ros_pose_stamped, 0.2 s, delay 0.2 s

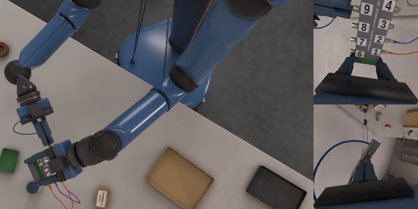R 642 -13 313, 47 86 -19, -84 38 -38, 7. L 707 41 403, 80 -51 -33, 47 86 -18, 60. Base. Camera 461 270 1326, -11 -9 -99, -62 78 0
right_pose: {position: {x: 0.6417, y: -0.0126, z: 0.3126}, orientation: {x: -0.516, y: 0.574, z: 0.210, w: 0.600}}
right_gripper: {position: 0.0070}
left_pose: {position: {x: 0.7074, y: 0.0414, z: 0.4028}, orientation: {x: 0.151, y: 0.802, z: -0.215, w: 0.537}}
left_gripper: {position: 0.0597}
base: {forward: 0.0000, left: 0.0000, turn_left: 0.000}

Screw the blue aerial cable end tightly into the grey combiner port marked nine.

right_pose: {position: {x: 0.6415, y: -0.0122, z: 0.3133}, orientation: {x: -0.228, y: 0.736, z: 0.442, w: 0.459}}
right_gripper: {position: 0.0000}
left_pose: {position: {x: 0.7066, y: 0.0407, z: 0.4040}, orientation: {x: 0.148, y: 0.802, z: -0.218, w: 0.536}}
left_gripper: {position: 0.0497}
base: {forward: 0.0001, left: 0.0000, turn_left: 0.000}
